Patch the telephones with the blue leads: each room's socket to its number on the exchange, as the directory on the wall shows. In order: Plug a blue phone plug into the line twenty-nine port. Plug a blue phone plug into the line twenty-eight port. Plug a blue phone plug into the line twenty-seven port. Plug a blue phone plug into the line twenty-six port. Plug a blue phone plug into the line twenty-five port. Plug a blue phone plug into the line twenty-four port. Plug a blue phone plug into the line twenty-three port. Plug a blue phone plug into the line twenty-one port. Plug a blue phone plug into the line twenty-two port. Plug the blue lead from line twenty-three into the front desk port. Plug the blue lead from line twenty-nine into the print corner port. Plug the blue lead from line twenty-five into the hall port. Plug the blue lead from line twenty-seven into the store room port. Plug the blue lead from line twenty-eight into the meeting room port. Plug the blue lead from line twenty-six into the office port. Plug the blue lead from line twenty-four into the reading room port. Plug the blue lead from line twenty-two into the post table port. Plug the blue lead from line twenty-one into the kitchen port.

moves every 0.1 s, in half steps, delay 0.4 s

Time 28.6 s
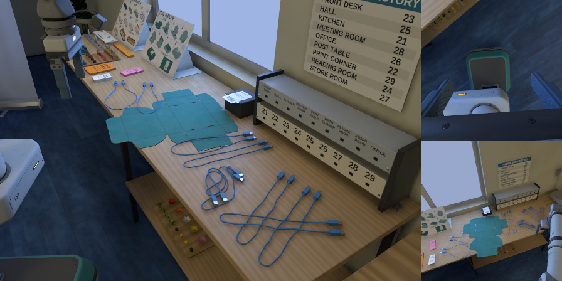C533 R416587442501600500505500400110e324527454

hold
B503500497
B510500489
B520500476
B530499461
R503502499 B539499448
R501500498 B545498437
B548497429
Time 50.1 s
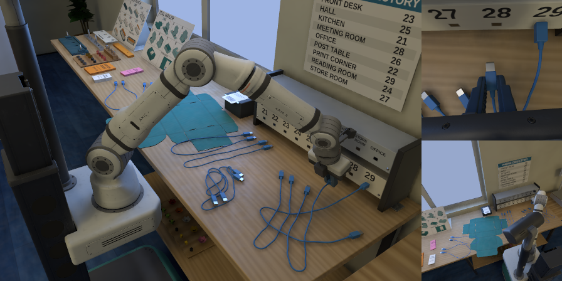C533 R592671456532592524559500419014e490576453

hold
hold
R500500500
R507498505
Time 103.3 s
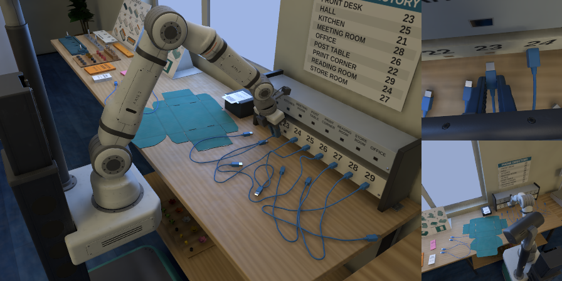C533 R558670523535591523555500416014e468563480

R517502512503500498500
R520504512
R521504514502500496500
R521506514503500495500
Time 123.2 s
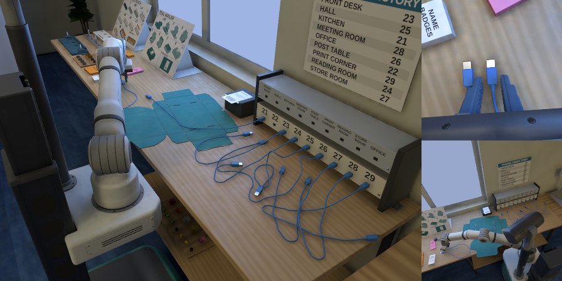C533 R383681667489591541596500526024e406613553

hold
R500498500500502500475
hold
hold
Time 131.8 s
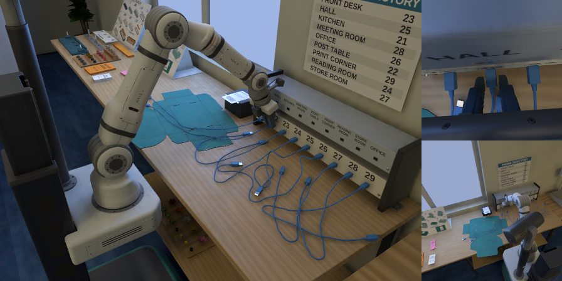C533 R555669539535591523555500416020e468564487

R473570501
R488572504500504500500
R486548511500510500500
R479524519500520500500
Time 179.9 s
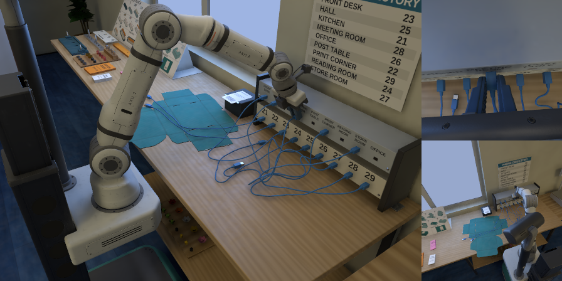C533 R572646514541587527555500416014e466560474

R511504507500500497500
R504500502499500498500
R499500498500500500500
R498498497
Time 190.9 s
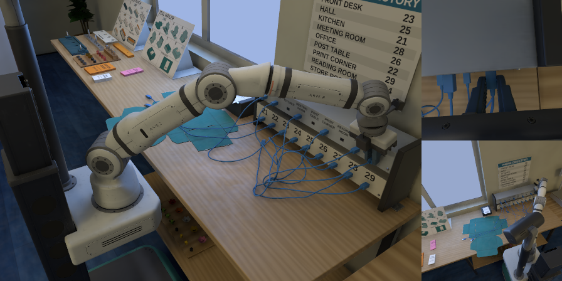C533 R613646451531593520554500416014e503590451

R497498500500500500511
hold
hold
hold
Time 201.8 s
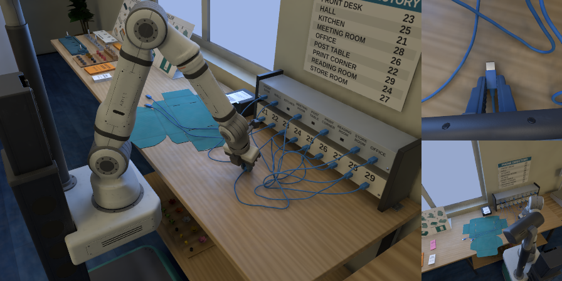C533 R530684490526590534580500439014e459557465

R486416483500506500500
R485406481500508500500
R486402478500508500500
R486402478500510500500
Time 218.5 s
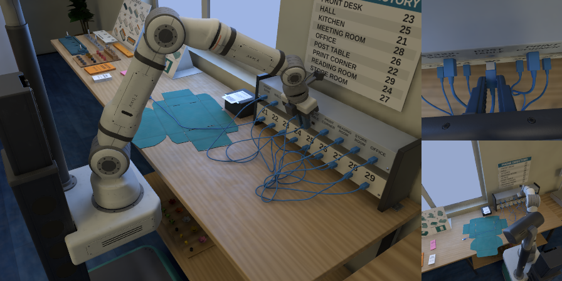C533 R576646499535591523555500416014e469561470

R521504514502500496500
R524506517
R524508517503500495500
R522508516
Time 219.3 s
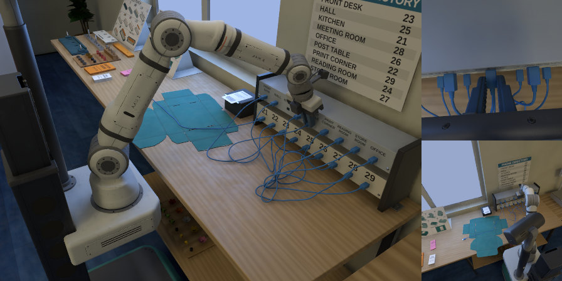C533 R580645501536591523554500416014e473564471

R500500500
R497500500500500500500
hold
hold
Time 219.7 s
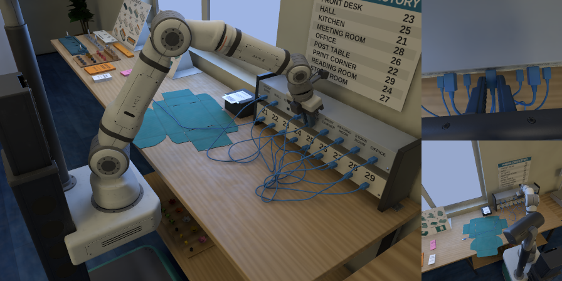C533 R580645501536591523554500416014e473564471

R497500500498500501511
hold
hold
hold
R493488498
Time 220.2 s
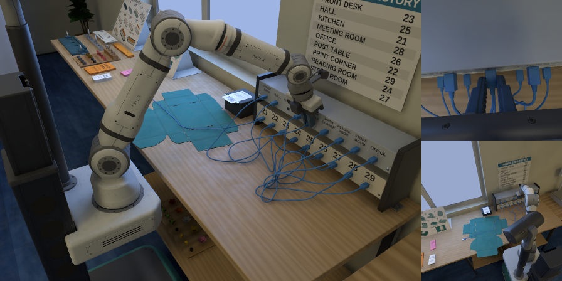C533 R580645501536591523554500416014e472563471

R479472496
R451464503500496500500
R421470513500488500500
R403482525500484500500
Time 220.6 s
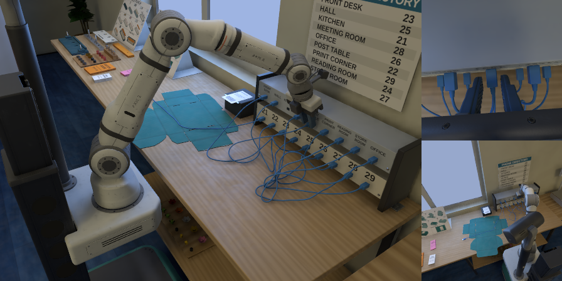C533 R579645501535591522554500416025e472563471

R395490529500480500500
R395494534501478502500
R396496539501476502500
R401500545501476502500
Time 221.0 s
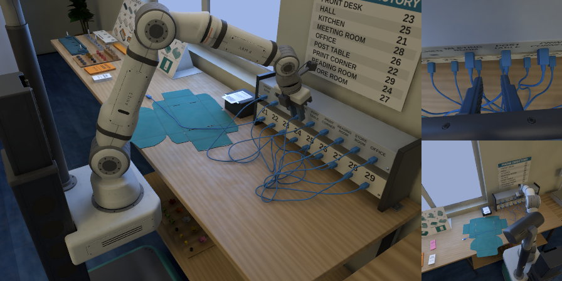C533 R567639502534591524559500419025e463559470

R403502551500474500500
R407504560500472500500
R412506566501470502500
R418510570500470503500
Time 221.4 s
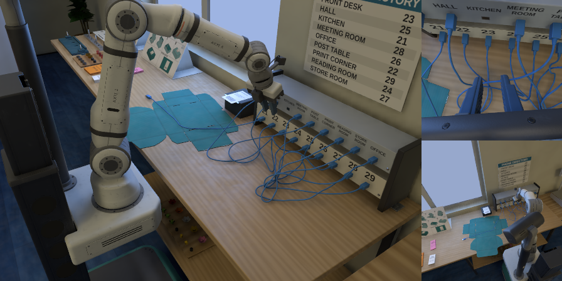C533 R548638509531591529569500428025e446553468

R419512571498468501500
R417510573500466500500
R417510573501466502500
R417512573501466502500
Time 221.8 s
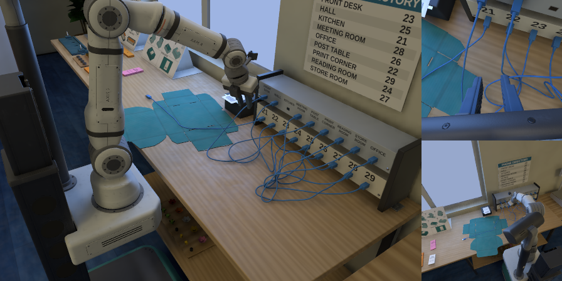C533 R526640523523591535584500445025e435551467

R418512574501466502500
R418510574501466502500
R418512574501466502500
R418512574501464502500
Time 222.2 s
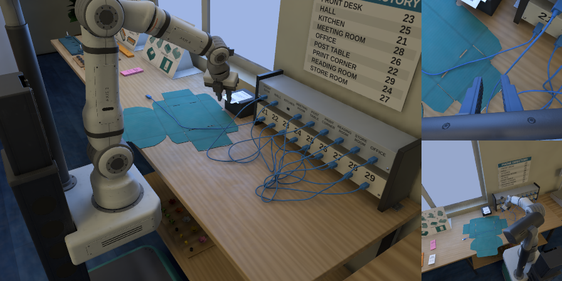C533 R508642538514591539594500467025e431550467

R420514576501464502500
R422516576501466502500
R422520576500466500500
R424522578500466500500
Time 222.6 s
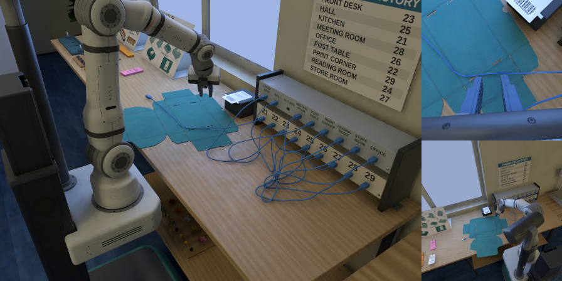C533 R491645554504591542600500491025e431551469

R425522579501468502500
R426524581501468502500
R428526580501470502500
R429528581501470502500
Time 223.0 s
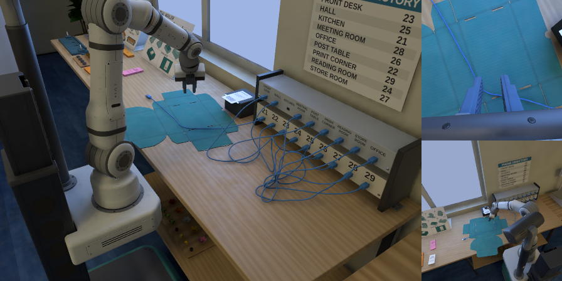C533 R474648570493591541599500516025e433552476

R429530581503472500500
R429532581503474500500
R431532580501476502500
R432534582501476502500
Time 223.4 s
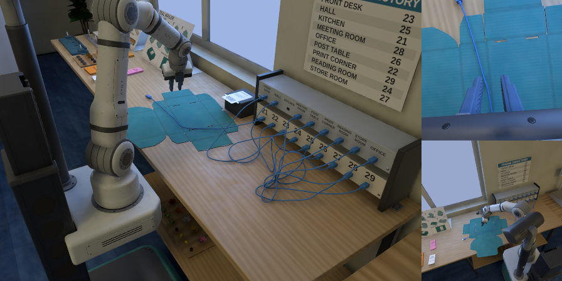C533 R458654586484591538592500538025e435554488

R431534580500478500500
R432536576500482500500
R437542572501486502500
R449548561501490502500
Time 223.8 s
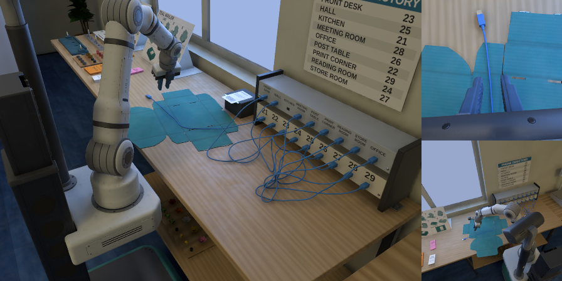C533 R445659601477591535585500553025e436560503

R465548540
R483534521
R493516508
hold
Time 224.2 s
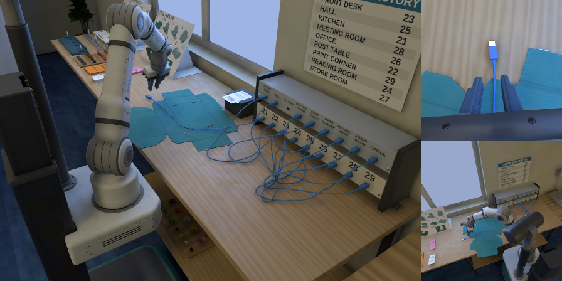C533 R429669619472591531576501566025e433569519

hold
hold
R501510507499502498500
R497520512
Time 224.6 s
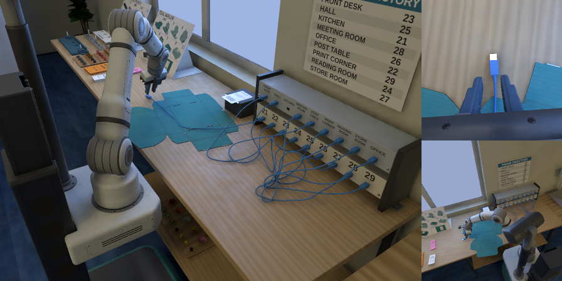C533 R425675623472591531575501566025e432574526

R492530516498502497500
R492530516
R491528512499502498500
R493522508
R495512504
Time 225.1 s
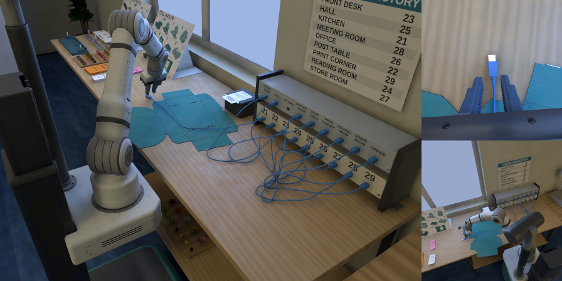C533 R425677624473591531575500566025e432575528

hold
hold
hold
hold
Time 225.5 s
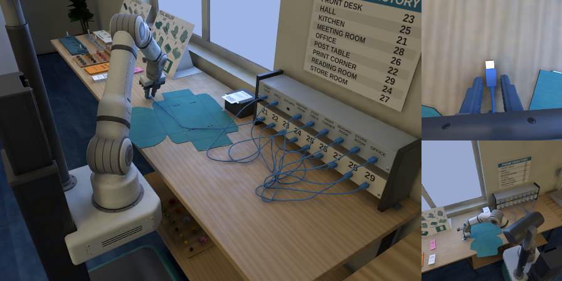C533 R424683627474592530576500565025e431579532

R502500499500500500475
hold
hold
hold
R500496500
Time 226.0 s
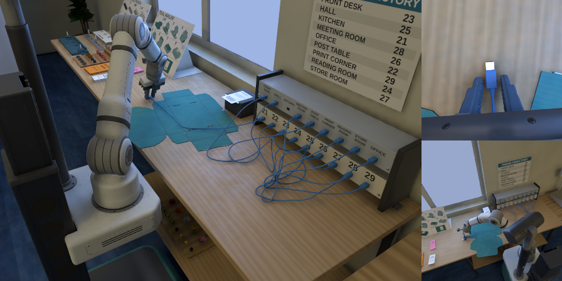C533 R423683627474592530576500565025e431579532

R505480493
R512460486500502500500
R521440471500510500500
R526426459500516500500
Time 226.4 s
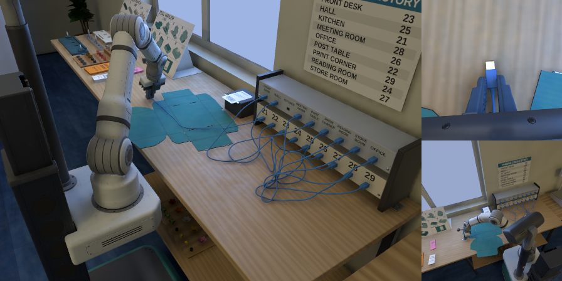C533 R424683627474592530576500565014e431579532

R532420447500520500500
R539426436500522500500
R546440426500526500500
R550452418500530500500
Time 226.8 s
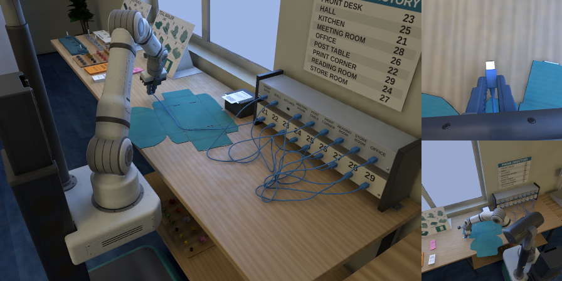C533 R427674623476592532579500561014e431575527

R553462412500532500500
R551470409498532501500
R552474408497534500500
R552474408499536498500
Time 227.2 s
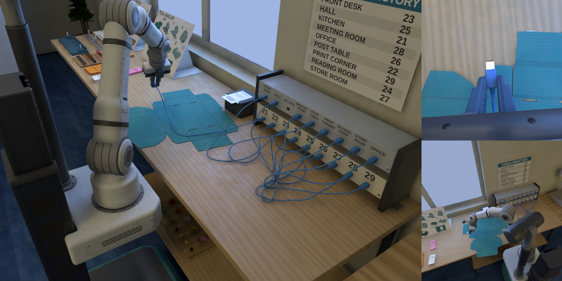C533 R435660608481591536589500546014e432563510

R554474410500538500500
R554474410500538500500
R555474411499538498500
R556476413499538498500
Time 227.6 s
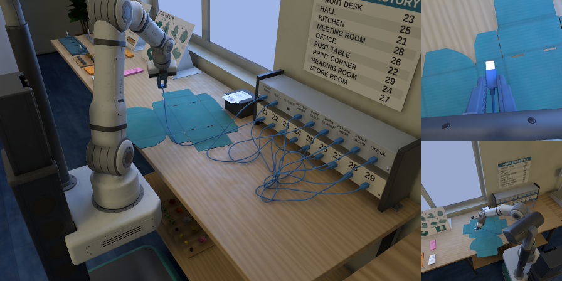C533 R447653589490591540597500523014e431555491

R559478416499538498500
R563480418500538500500
R567480420500540500500
R571482422499540498500
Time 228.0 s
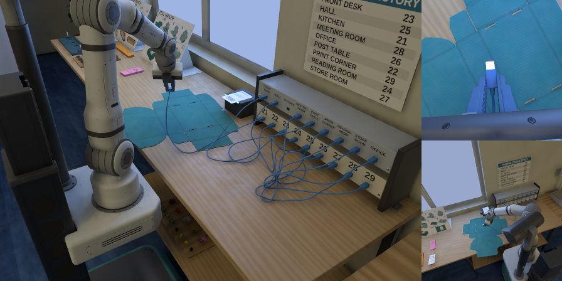C533 R458648570502591541600500495014e427551472

R576482425499538498500
R579484425499538498500
R584488429499538498500
R588490434499536498500
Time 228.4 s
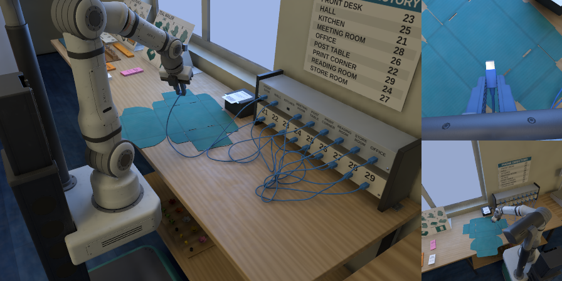C533 R469644555511591540596501471014e422550459

R591492438499534498500
R593494440499532498500
R594494441500530500500
R598496443500528500500
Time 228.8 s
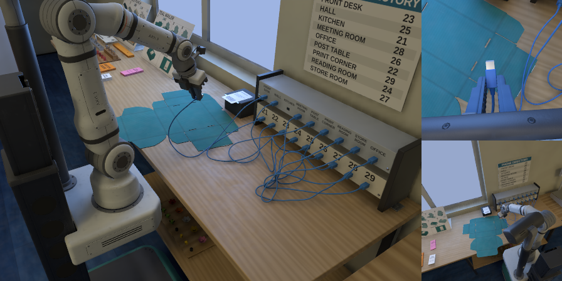C533 R488641537524591535582501443014e417551454

R600498447499526498500
R603500452499522498500
R605502466499516498500
R609508480499510498500
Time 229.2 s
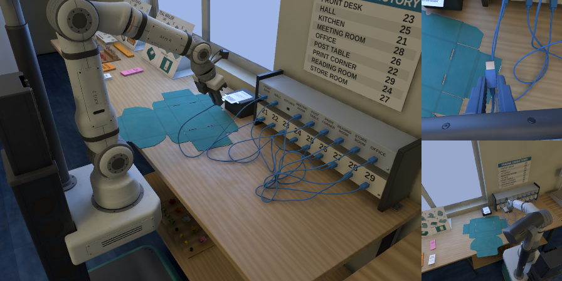C533 R507639524530591529567501426014e418550458

R611514499499506498500
R608520514
R595530527
R580536531
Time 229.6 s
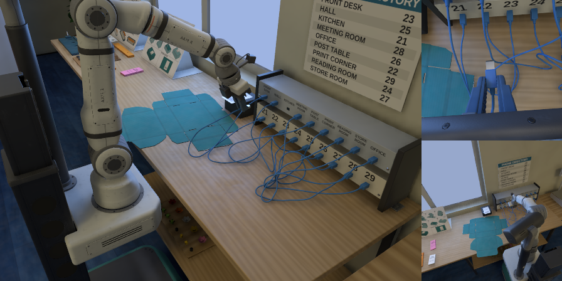C533 R528639515535591524556500417014e428550464

R561524529
R544506524
R524498514
hold
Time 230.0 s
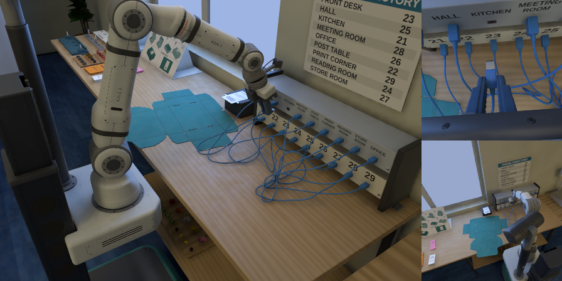C533 R549645518535591523555500416014e448554472

hold
R499498498
hold
hold
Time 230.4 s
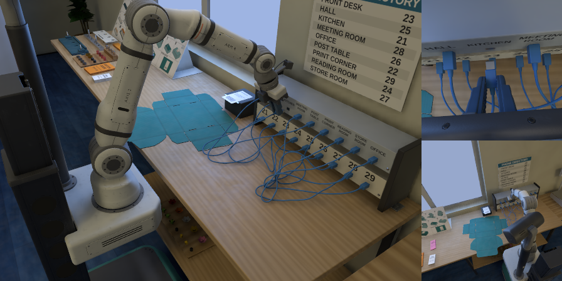C533 R557647522535591523555500416014e457557476

R511498504
R523498510
R524498511501500502500
R516500510
R513498510502500499500
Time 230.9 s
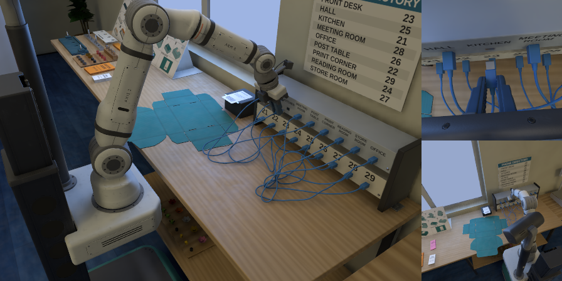C533 R557646522535591523555500416014e458557476

R515502509500500497500
R520504512502500496500
R521504514
R524506514503500495500
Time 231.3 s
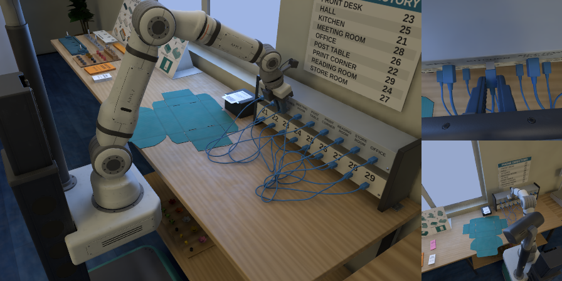C533 R561646525535591523555501416014e461559477

R524508514
R524508514503500495500
hold
R519506511502500496500
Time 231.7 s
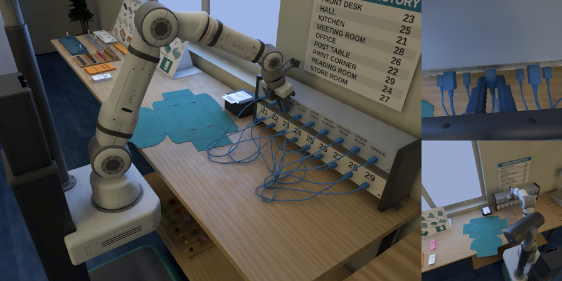C533 R563646526536590524555501416014e463560478

R512504506500500497500
R505502503499500498500
R500500500500500500500
R499500498
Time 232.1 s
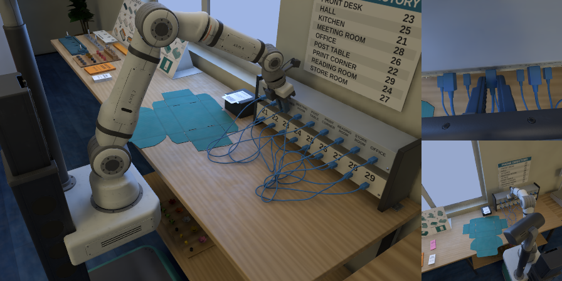C533 R563646526535590524555501416014e464560479

R499500498500500500500
hold
hold
R499500498498500501511
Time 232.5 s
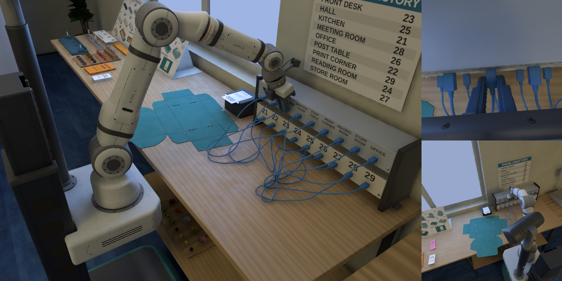C533 R563646526535590524555501416014e463560478

hold
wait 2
R496488498
R489470493
R479450486
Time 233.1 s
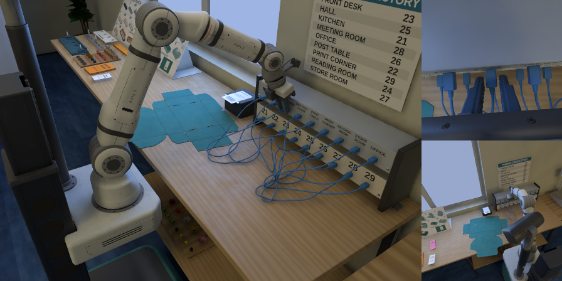C533 R563646526535591523555500416024e463560478

R467436478
R454434467
R439442459
R433452456
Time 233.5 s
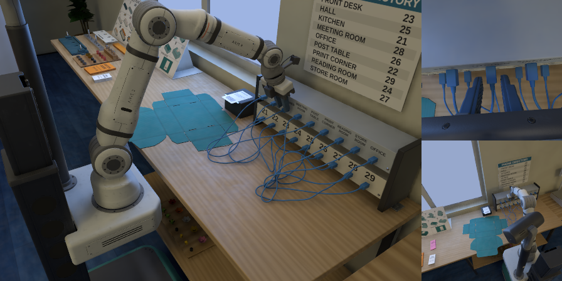C533 R562642525535591523555500416025e461559478

R430462456
R438470460
R451478467
R470486481
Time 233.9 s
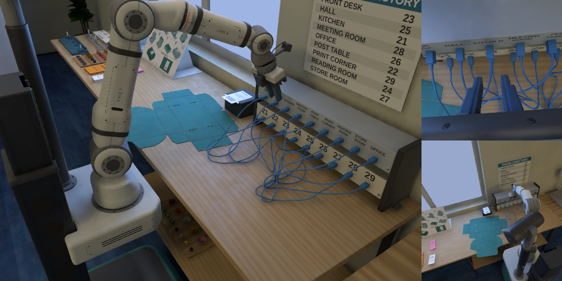C533 R551629518535591523555500416025e449554472

R487494493
hold
hold
hold
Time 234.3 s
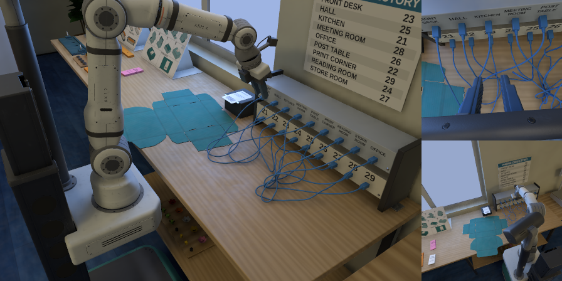C533 R539623510535591523555500416025e434551466

hold
hold
hold
hold
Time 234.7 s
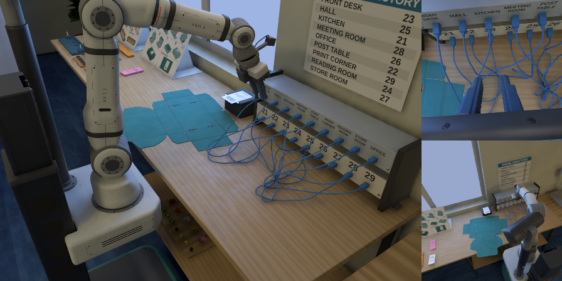C533 R538623509535591523555500416025e432551465

hold
hold
hold
hold
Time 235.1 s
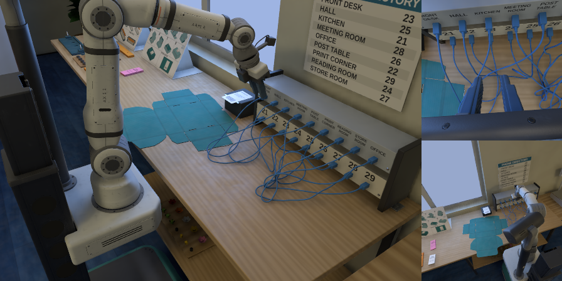C533 R538623509535591523555500416025e432551465

done
